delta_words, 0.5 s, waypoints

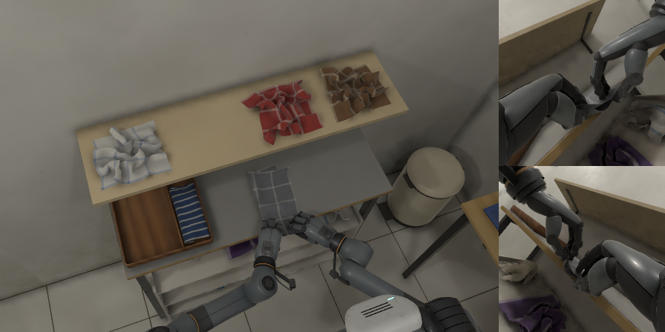R 185 1495 590, -58 71 39, -59 -71 40, 11, tips 17 33 124, 25 61 124, 6 59 124, -14 60 121. L 118 1483 579, 9 75 65, -11 66 -74, 0, tips 18 -40 122, 24 -55 124, 6 -58 124, -13 -54 121. Base. Camera 1501, 2 88 48, 100 -3 0

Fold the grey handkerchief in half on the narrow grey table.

R right 2 up 2 near 4 tipnear 2 tipright 2 close 11t502520494i499488497m500492498r500492500 L right 0 tipaway 1 close 1t500497499i500502499m500500500r500500500 B500500500
